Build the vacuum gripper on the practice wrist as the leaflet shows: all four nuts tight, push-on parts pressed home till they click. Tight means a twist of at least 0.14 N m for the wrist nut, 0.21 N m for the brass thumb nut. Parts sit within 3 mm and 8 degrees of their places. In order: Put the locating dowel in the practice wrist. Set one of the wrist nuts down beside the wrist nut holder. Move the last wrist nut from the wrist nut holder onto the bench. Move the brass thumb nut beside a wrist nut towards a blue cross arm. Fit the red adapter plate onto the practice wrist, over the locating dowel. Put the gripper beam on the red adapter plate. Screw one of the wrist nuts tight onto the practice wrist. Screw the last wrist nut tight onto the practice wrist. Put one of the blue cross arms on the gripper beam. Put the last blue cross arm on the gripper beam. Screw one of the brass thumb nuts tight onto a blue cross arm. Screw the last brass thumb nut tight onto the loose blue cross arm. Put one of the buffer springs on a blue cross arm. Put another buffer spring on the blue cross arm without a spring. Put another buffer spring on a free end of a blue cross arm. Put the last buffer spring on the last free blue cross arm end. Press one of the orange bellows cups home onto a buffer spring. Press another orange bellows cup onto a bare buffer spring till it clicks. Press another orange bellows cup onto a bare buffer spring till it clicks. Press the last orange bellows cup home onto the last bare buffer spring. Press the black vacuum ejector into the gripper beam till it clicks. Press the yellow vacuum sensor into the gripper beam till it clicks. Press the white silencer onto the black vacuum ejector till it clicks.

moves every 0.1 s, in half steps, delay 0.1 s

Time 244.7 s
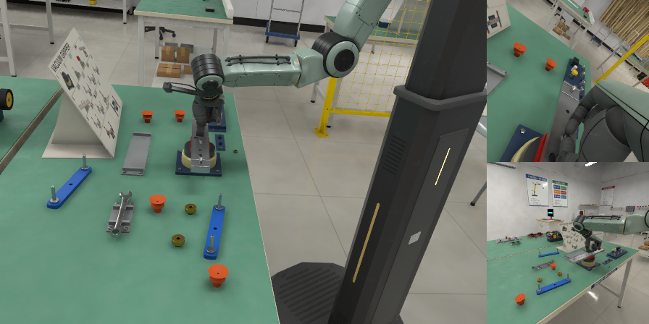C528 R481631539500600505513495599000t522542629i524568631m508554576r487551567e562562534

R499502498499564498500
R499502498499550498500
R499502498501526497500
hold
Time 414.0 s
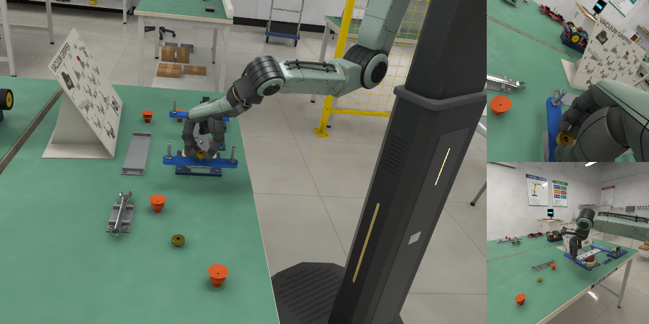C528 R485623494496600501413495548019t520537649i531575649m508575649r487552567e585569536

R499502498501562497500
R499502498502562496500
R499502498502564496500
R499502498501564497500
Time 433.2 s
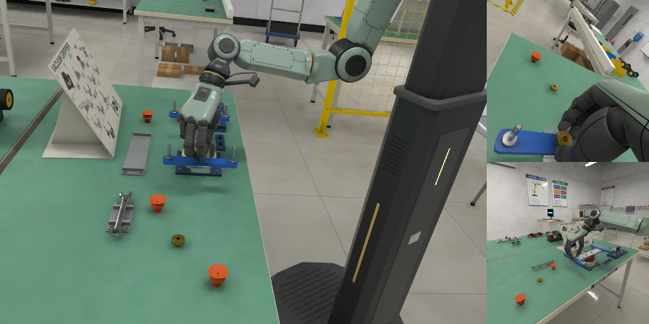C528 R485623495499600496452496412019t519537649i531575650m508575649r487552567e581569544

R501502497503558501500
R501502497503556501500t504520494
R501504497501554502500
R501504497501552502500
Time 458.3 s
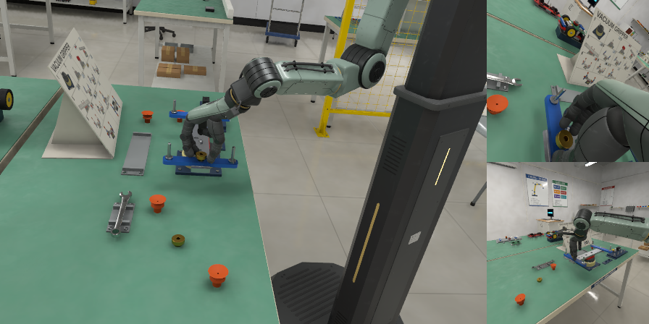C528 R485624495497600502407497538034t520530649i531583650m508583650r487548579e585569537

R501500502497438502500
R499500503498440501500
R498500501498444501500
R500500500498448501500
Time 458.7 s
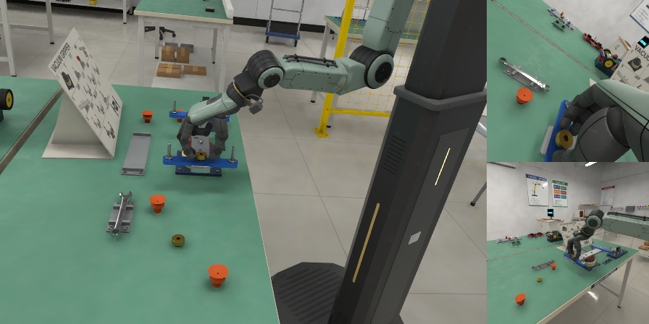C528 R485624495497600501400497493034t520530649i531583650m508583650r487548579e592570543

R500500500498450501500
R498500501498450501500
R498498501497452499500
R498498501497450499500
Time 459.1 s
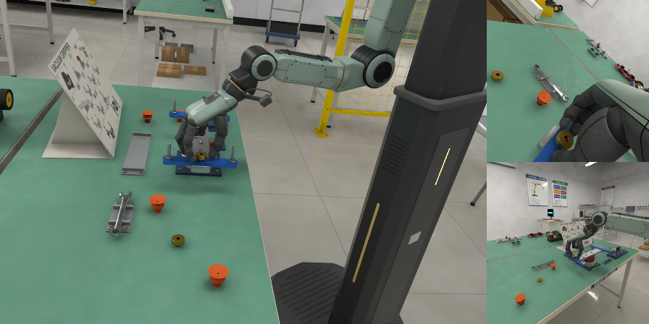C528 R485624495497600499410497456034t520530649i531583650m508583650r487548579e592570544

R498500501498448501500
R500500500498448501500
R498498501499444498500
R498500501499440498500
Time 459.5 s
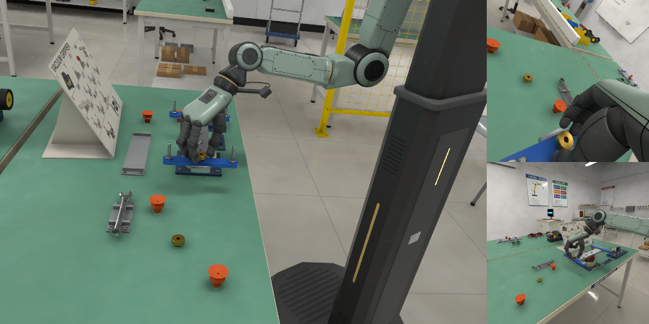C528 R485624495497600497432496427034t520530649i531583650m508583650r487548579e588570544

R498500501499440498500
R498500501500438500500
R498498501500438500500
R498498501501438497500
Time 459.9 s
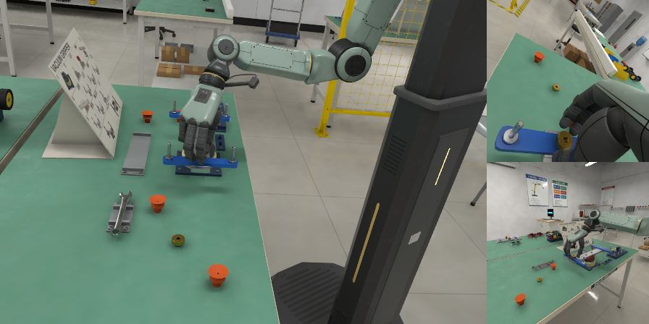C528 R485624495498600496473496404034t520530649i531583650m508583650r487548579e576568543

R498500501501438497500
R498500501499438498500
R498500501501436497500
R499498498502436499500
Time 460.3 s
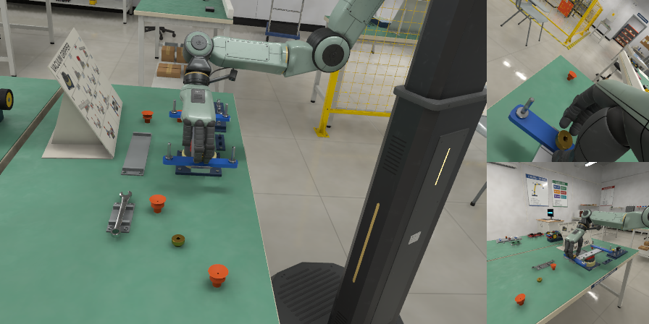C528 R485624495500600495520496402034t520530649i531583650m508583650r487548579e560562541

R499498498502438499500
R500498500502438499500
R500498500502438499500
R499498498502438499500
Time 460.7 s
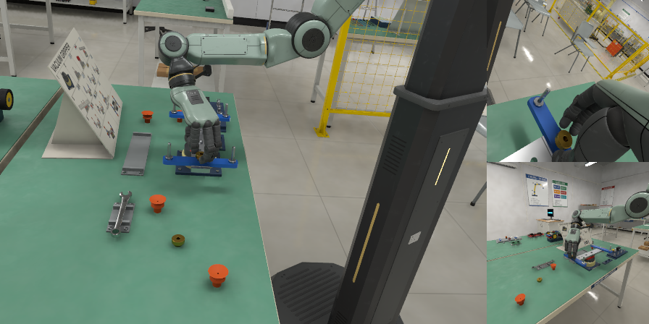C528 R484624495502600496564496423034t520530649i531583650m508583650r487548579e544553536

R499498498502438499500
R499498498502438499500
R500500500502438499500
R502498499502444499500
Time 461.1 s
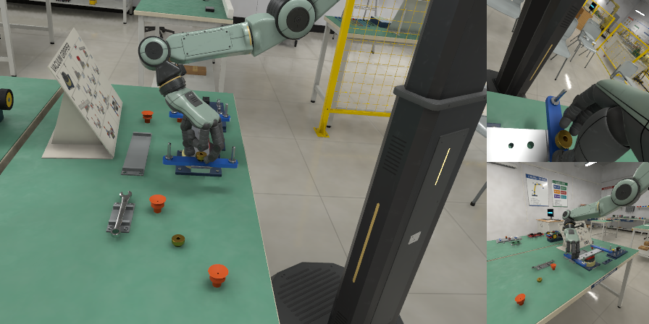C528 R484624495504600498594496467034t520530649i531583650m508583650r487548579e528537525

R502498499500468500500
R500498500501490502500
hold
hold
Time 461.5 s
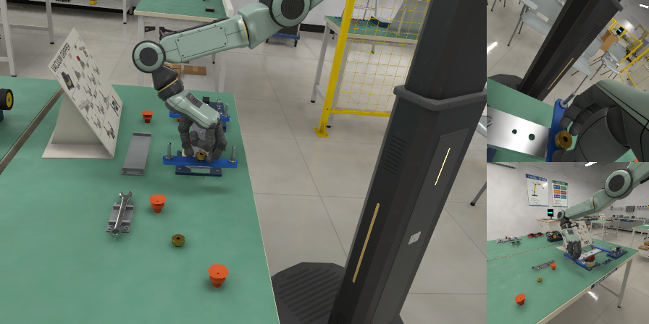C528 R484624495503600499598496482034t520530649i531583650m508583650r487548579e525533522

Rt500502500i500499500m500497500
Rt500505500i500496500m500494500
Rt500505500
Rt500505500i500496500m500494500
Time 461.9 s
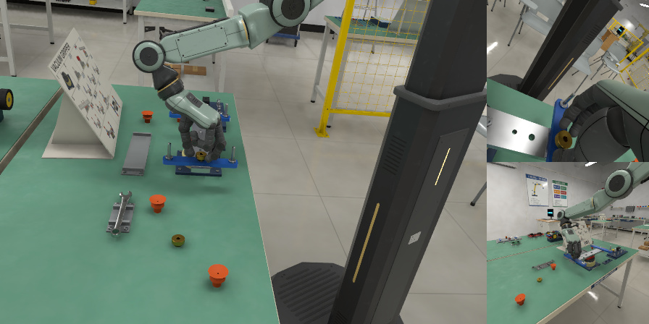C528 R484624495503600499598496481027t520533649i531580650m508578650r487548579e525533522

Rt500504500i500496500m500494500
Rt500504500i500496500m500494499
Rt500499500i500496500m500500499
R500500500t500502499i499500500m500497499
Rt501519494i499493498m500489496r500500498
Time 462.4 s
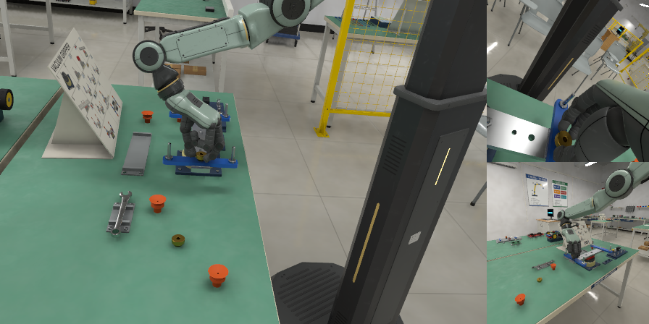C528 R484624495503600499598496481022t520535649i531576650m508576650r487548579e525533522

Rt503534488i498486495m499482493r500500496
R500500500500506500500t503531489m499484493
R501500502500528500500i498486495m499484493r500500496
R501500502500550500500r500500497
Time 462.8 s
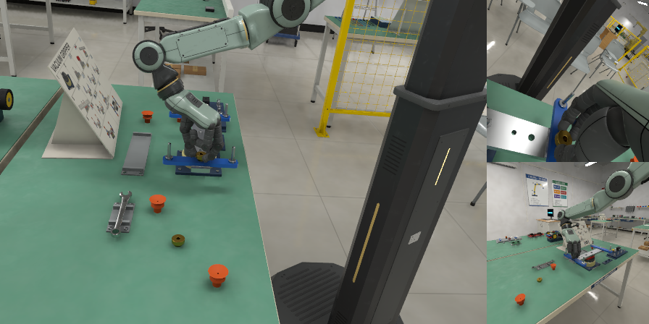C528 R484624495503600499597496476017t520538648i531576650m507573650r487548576e526534522

R501500502500560500500t504531488i497485495m500484493r500500497
R502500503500562500500t504535485i497483494m500482491r500501497
R502500503500562500500t505539482i496481493m500480490r500501497
R501500502500562500500t506541481i496480492m499479489r500501497
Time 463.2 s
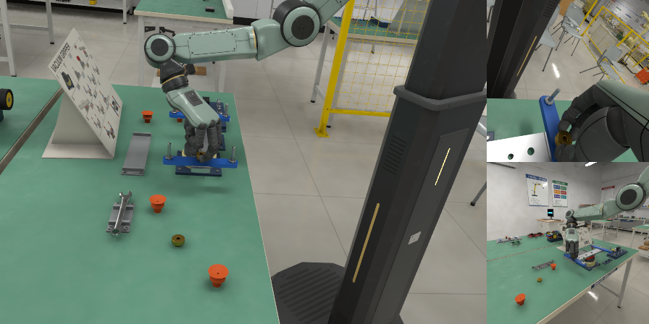C528 R484624495503600498577497436017t519538648i531575649m508573650r487549571e535546531

R504500502498560501500r500501497
R504500502498560501500
R503500501500562500500
R502500499500562500500i498479492m501480490r500502499
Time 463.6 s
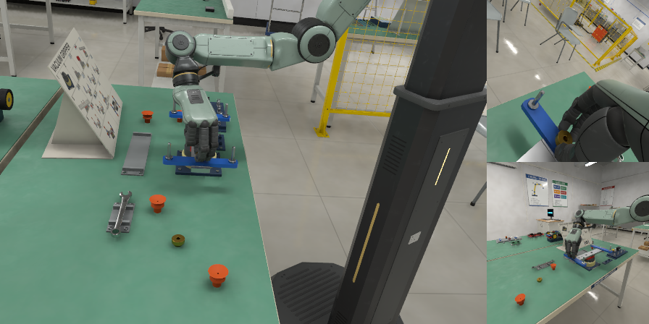C528 R485624495501600497534497406017t519539648i530576650m506572650r487550568e552559539

R502500499498562501500
R503500498498560501500
R503502498500560500500
R503502498500562500500
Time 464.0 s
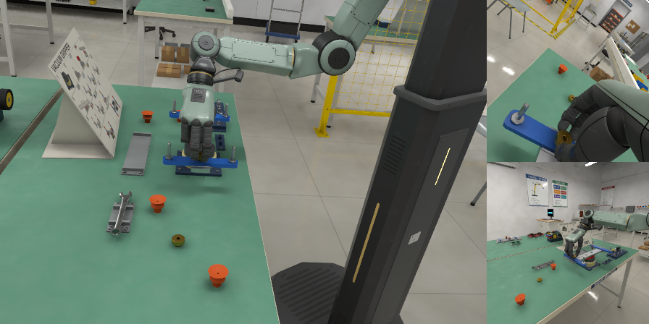C528 R485624495500600496493496400017t519539648i532575649m507573650r487552567e564564542

R503502498501562502500
R503502498501560502500
R502502496500560500500
R502502496500560500500
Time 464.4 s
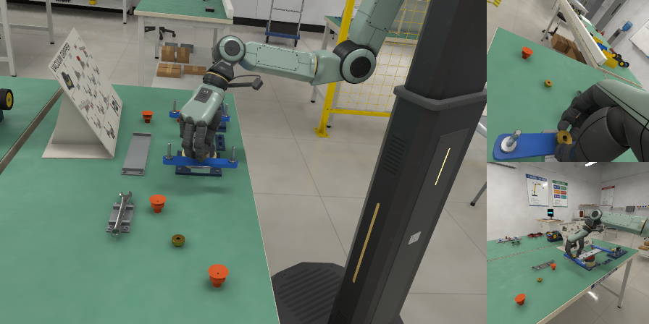C528 R485624495498600497448497414016t519538648i532575649m507573650r487552567e579569543

R502502496501558502500
R502504496501554502500
R502504496501552502500
R501504495501550502500
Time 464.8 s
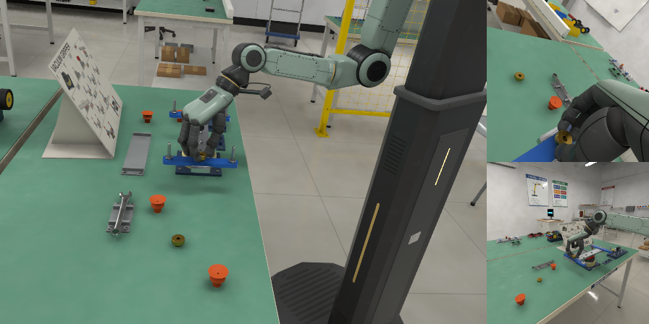C528 R485624495497600498417496444016t519539648i532575649m507573650r487552567e590570544

R500504496500542500500
R500502496500522500500
hold
hold
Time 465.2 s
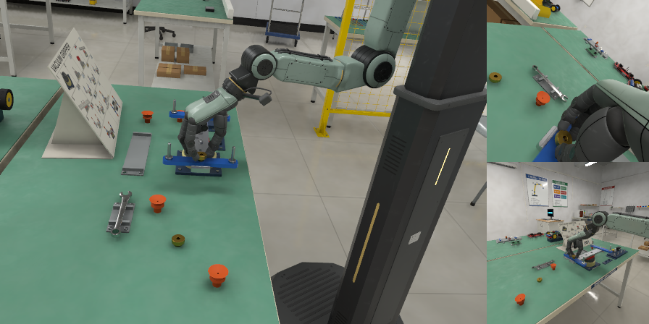C528 R485624495496600498406496466016t519538648i532575649m507573650r487552567e593570544

Rt505535485i496483494m500483492
Rt502515495i498493498m500493497
Rt500499500i501500500m499500500
R501504497502494499500i501500500m499500500
R499504498502476499500i500501500
R499502498500458500500t501500500i500501500m501501500
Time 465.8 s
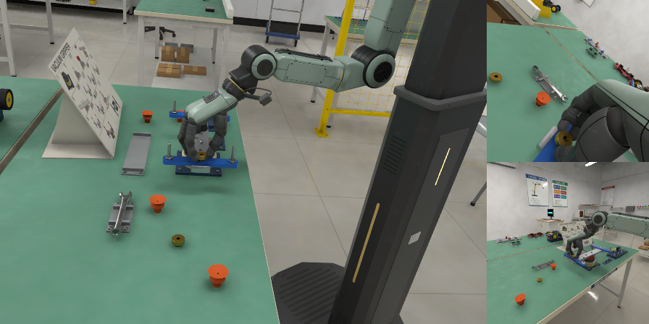C528 R485624495496600499407496465020t518536649i532576650m507574650r487552567e593570544

R500502500498450501500t500499500i500503500m501502500
R500502500500448500500t500494500i500506500m501507500r500499502
R500500500500456500500t500492499i499507500m500509499r500497507
R498498501498476501500t500495500r500497508
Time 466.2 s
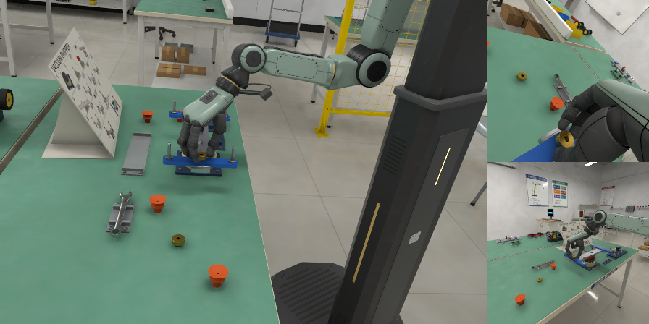C528 R485624495497600498425496434026t519534649i532579650m508578650r487552568e589570544

Ri499501500m500502499r500498508
Rt501501500m500499500r500499506
R500500500t501501500r500500504
Rt501504500i500499500
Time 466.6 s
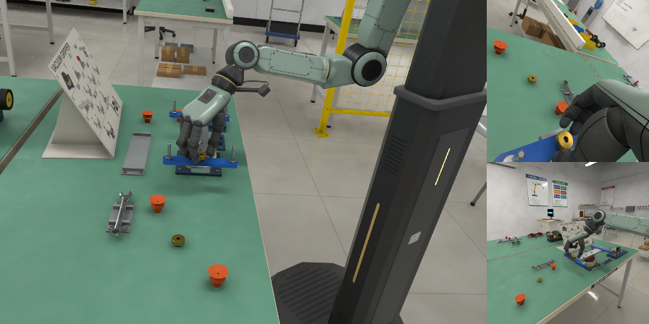C528 R485624495497600497432496427036t519529649i531583650m508584649r487548578e587570544

Rt500504500i500496500m500496500
Rt500504500
Rt500504500i500496500m500496500
Ri500496500m500496500
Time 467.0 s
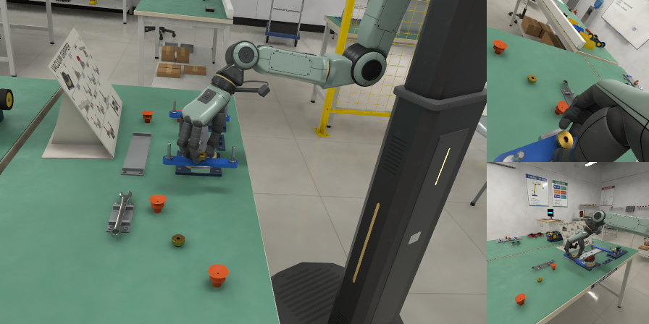C528 R485624495497600497432496427028t520533648i531580650m508580650r487549579e587570544

Rt500503500i500496500m500496500
Rt500498500i500496500m500496500
Ri500496500m500496500
Rt500505499i499499500m500499500
Rt502522494i498491497m500492496r500500498
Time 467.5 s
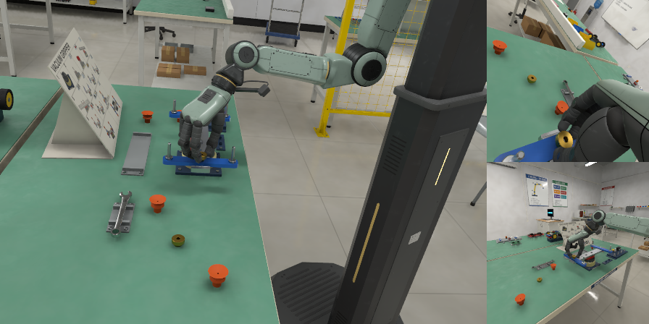C528 R485624495497600497432496427023t520533649i531575650m508575650r487549579e587570544

Rt504537486i497484494m499485492r500500496
Rt505541482i497480492m499481490
R500498500500508500500m499482491r500500496
R499498498502528499500i497479492m500481492r500500497
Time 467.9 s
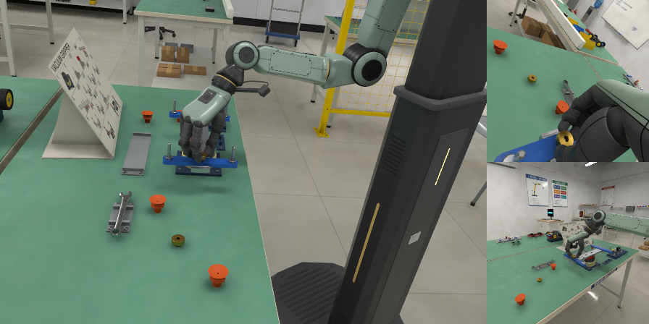C528 R485624495497600497431496427017t519538648i530575650m507574649r487549576e587570544

R499500498502546499500r500500497
R501500497500552500500r500501497
R502500499500550500500
R502502499500550500500t505540482m499481491r500501497
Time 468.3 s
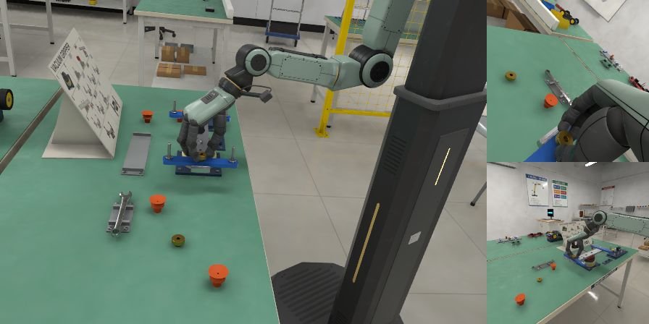C528 R485624495497600498411496454017t519538648i531574650m508574649r487549572e591570544

R501502497502552499500
R501502497502552499500t506540482r500501497
R501502497501552502500
R501500497501552502500
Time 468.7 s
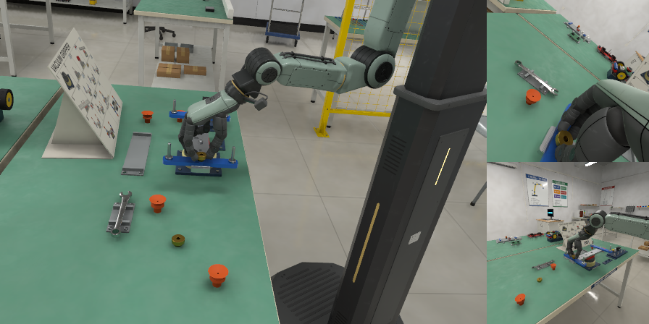C528 R485624495496600500400496496017t519537648i531574650m509574649r487551568e592570543

R501500497502550499500r500501499
R499500498502540499500
R499500498502530499500
R500500500501526497500
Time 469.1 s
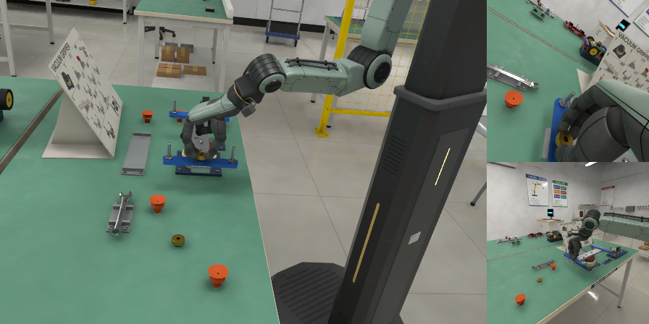C528 R485624495496600501404496527017t518537648i531574649m509574649r487551567e588570539

R500500500499524498500t508537484i497482493m498482491
R500500500500524500500t508538484i497481493m498481491
R500500500502526499500t509540482i496480492m498480490
R500500500502526499500
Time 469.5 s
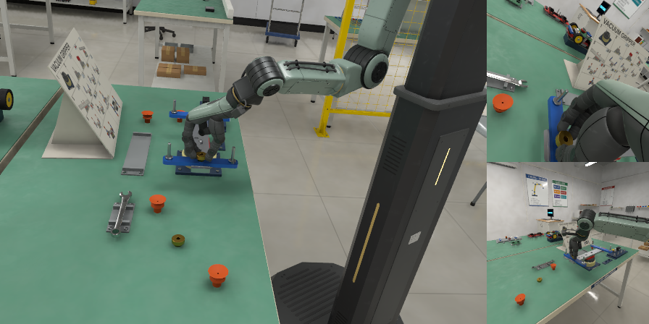C528 R485624495496600501410496543017t518538648i532573649m509574650r487551567e586569537

R500500500500526500500
R500500500500526500500
R500500500502526499500
R500500500501526497500
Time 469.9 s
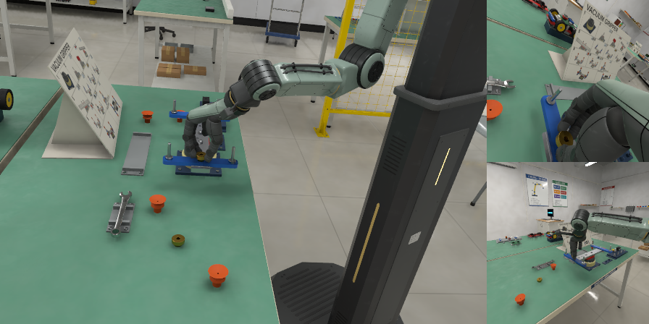C528 R485624494496600502420496559017t517538648i531573649m509574650r487551567e582568533

R500500500499526498500t511540482
R501500502500526500500
R503500501500526500500t513540482i497481492m497478489
R503500501502526499500
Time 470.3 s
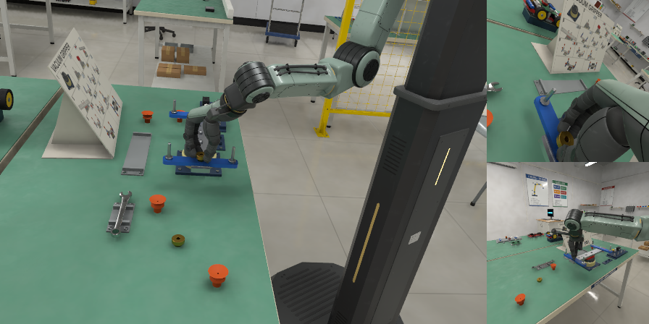C528 R485624494497600503432496574017t516538648i531573649m509576650r487551567e577566528

R502500503502526499500
R501498502500526500500
R501498502499526498500t514540482m501481491
R501498502499526498500
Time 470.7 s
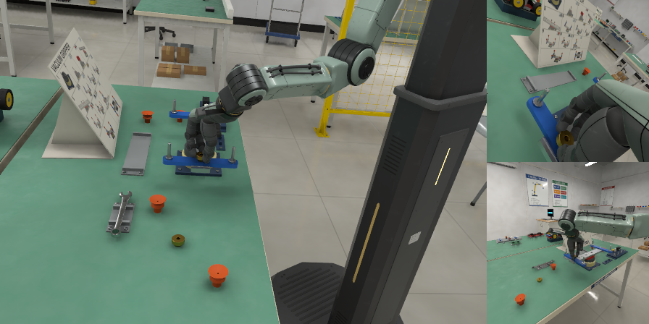C528 R485624494497600503448496585015t516539647i533572649m506574649r487551567e572564524

R501498502500526500500
R501498502502526499500
R501498502502528499500t516539482m499479490
R501498502500528500500
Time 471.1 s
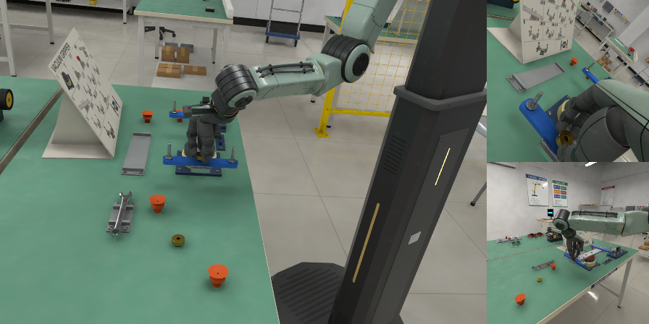C528 R485624494499600504467496594015t515539647i534572649m507575650r487551567e566560519

R501498502499528498500
R502498503499528498500
R502498503500524500500t517539481i494482492
R502498503500516500500
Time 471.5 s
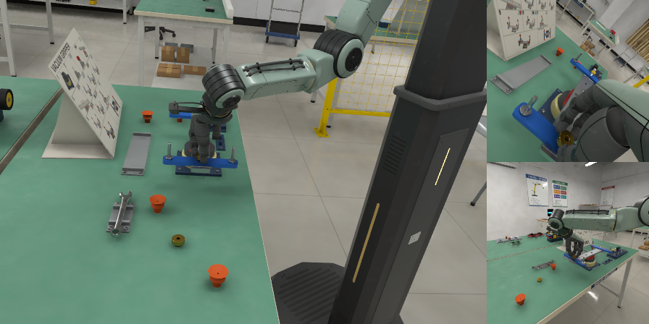C528 R485624494499600504483496598015t515539647i534571649m505574650r487551567e561558516

hold
Rt518539482i494478491m501483491
hold
Rt513529489i495484494m501488494
Rt504509498i498495499m500496499
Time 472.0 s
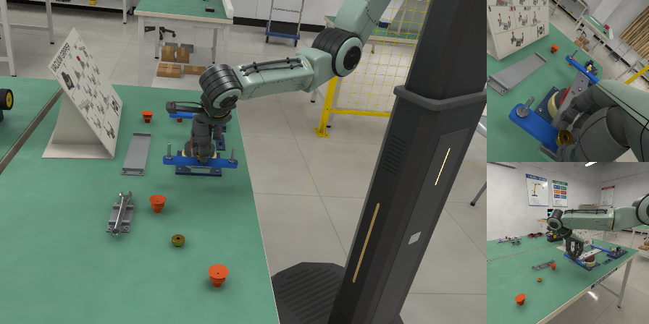C528 R485624494500600504487496599015t516539648i533574649m506572649r487551567e560557515

Rt500500499i500501500m500501500
Rt500500499
Rt501500500i500501500
Ri500501500m500501500
Rt502499500i500503500m500503500
Rt503494500i500508500m500509500r500498504
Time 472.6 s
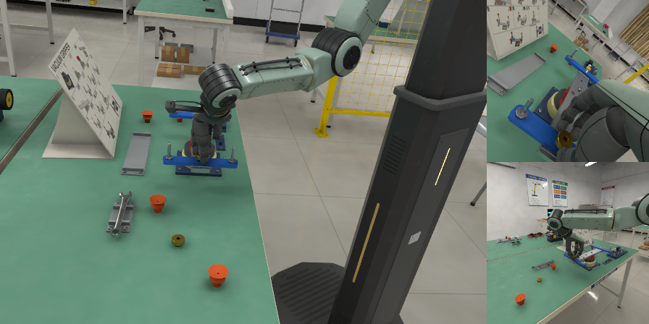C528 R485624494500600504488496599020t515535648i533576650m505574649r487551567e560557515

R500500500t505489500i499511500m501514500r500497507
Rt504490501i498509501m502510501r500498509
Rt502495501i498504501r500499507
Ri499501500m502500500r500500505
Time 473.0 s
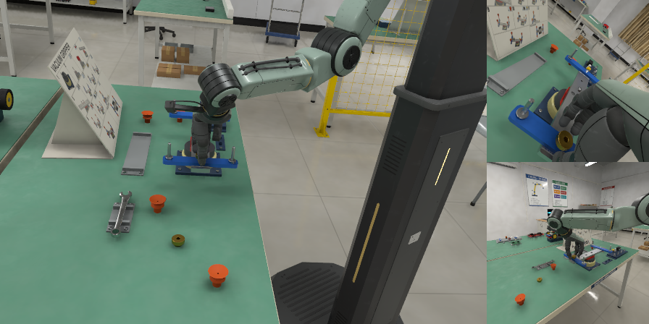C528 R485624494500600504488496599041t519526648i532586650m506586649r487549574e560557515

R502498499m501500500r500500503
R500486500
R500476500r500500501
R500476500i499500500
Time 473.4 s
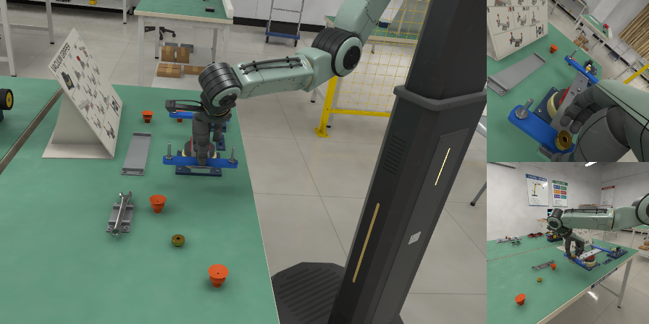C528 R485622494500600504488496599043t520525649i531587650m508587650r487549579e560557516

R500482500
R500490500
hold
hold
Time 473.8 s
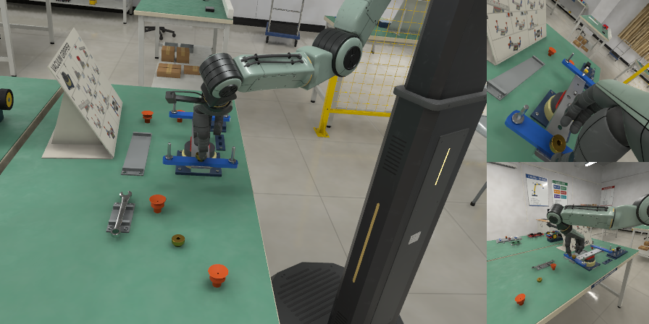C528 R485619494500600504488496599043t520525649i530587650m508587650r487549579e560557516

R501504502500472500500t500503500i500499500m500498500
R501508502500442500500t500501500m500499500
R504512502501432502500t500511498i500495499m500495498r500500499
R504512502501432502500t500501500i500499500m500499500r500500501
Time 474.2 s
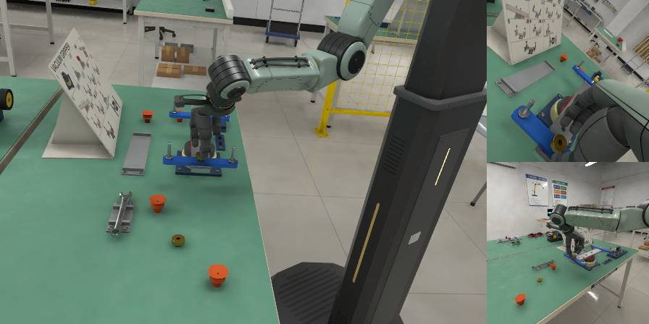C528 R485620494499600504460496592040t520527649i530586650m508586650r487549579e569563522

R502514503498436501500t500501500i500497500m500498500
R501516502498444501500t501511498i500495499m500494499r500500499
R500514500499462503500t500499500i500500501m500499500r500500499
R500510500499480503500t500502500i500499500m500499500
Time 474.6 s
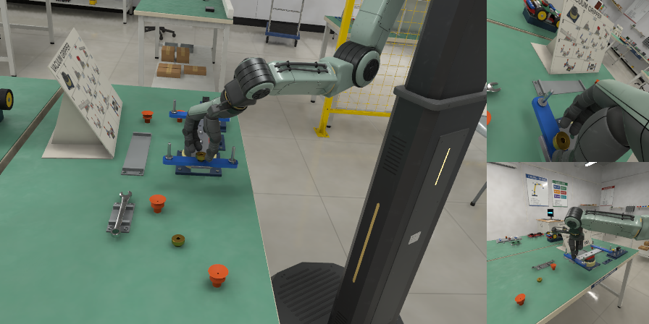C528 R485623495498600503427496568031t520532648i530582649m508582649r487549580e578567529

Rt499493501i500502501m500503501r500500501
Rt500496501
Rt500497500
hold
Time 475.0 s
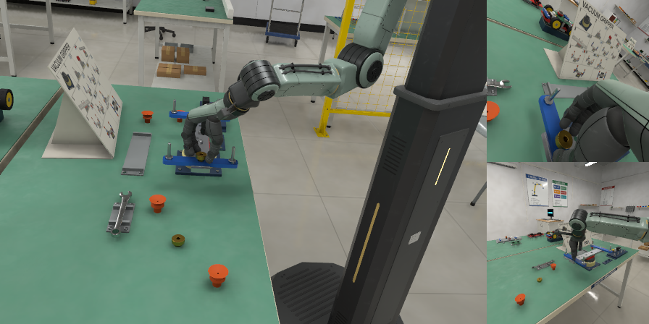C528 R485624494497600503421496561034t519530649i530583650m508583650r487549580e580568532

Rt500502500i500498500m500499500
Rt500504500i500494500m500496500
hold
Rt500504500i500494500m500496500
Rt500503500i500494500m500496500
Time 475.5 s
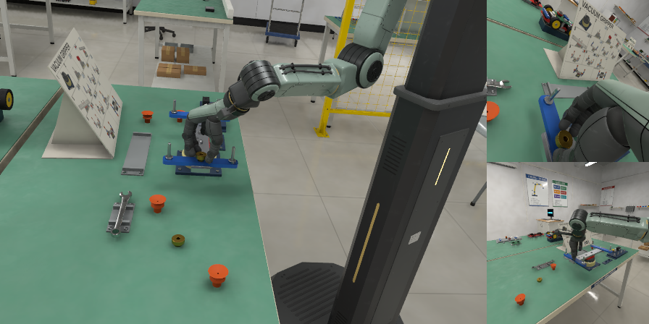C528 R485624494496600503421496561027t520533648i530578650m508579650r487549580e581568532

Rt500503500i500499499m500496500
Rt499500500i500500499m500495500
Rt500499500m500495500
Rt500508498i499494499m500497499r500500499
Rt502523493i498486497m499490495r500500497
Rt504536486i497480494m499484492r500500496
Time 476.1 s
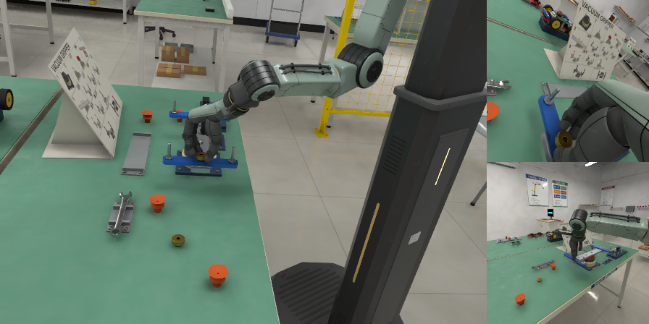C528 R485624495496600503421496561021t520535648i531575650m508575650r487549579e580568532

Rt504533488i498482494m499485493
R500500500500502500500t504533487i497481493m500485493r500500497
R500500500500510500500t504534487m500485493r500500497
R500500500500520500500t504534486i496481493m500484493r500500497
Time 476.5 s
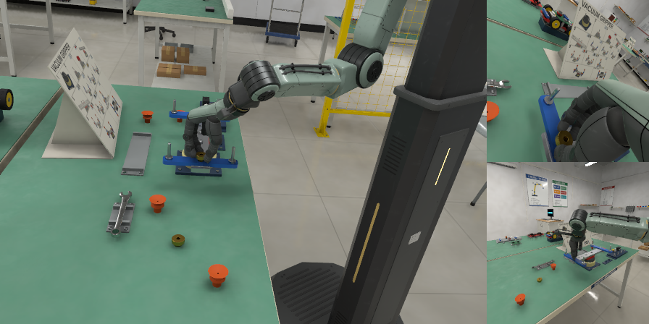C528 R485624494496600503422495562018t520537648i531574650m507573649r487549576e580568532

R500500500500524500500t504535485i497480492m499484492r500501497
R500500500502524499500t505536485m499483492r500501497
R500500500502526499500t507536485r500501497
R500498500499526498500t508539483i496479492m499481491r500501497
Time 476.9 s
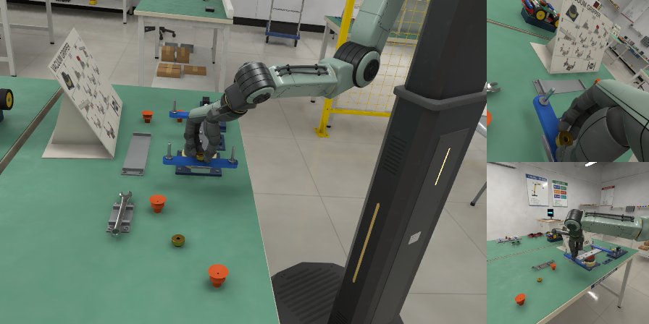C528 R485624494497600504435495576017t516538648i532573650m508574649r487550571e575565527

R501498502499526498500t510540482m498480490r500501497
R501500502500526500500r500501498
R501498502502524499500t513540482r500501499
R503498501502526499500
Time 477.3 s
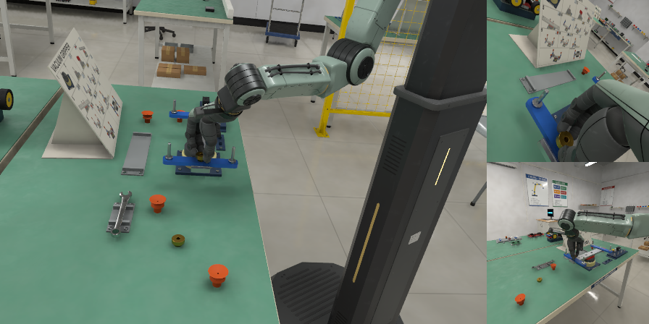C528 R485624494498600503451496587016t513538647i532572649m507574649r487551568e570563522

R501498502500526500500
R501498502500526500500t516539482i495479491
R501498502500526500500
R501498502499528498500t519539482
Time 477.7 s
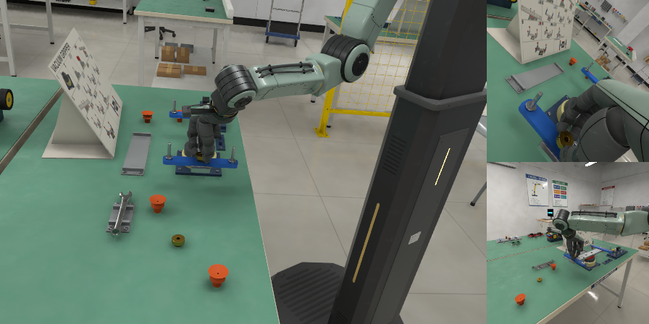C528 R485624494498600504468495595014t511539647i532572649m507574649r487551568e565560518

R501498502501528497500
R501498502501528497500t521539482
R500496500500526500500
R497496499500524500500t521539482i494476490m500485493
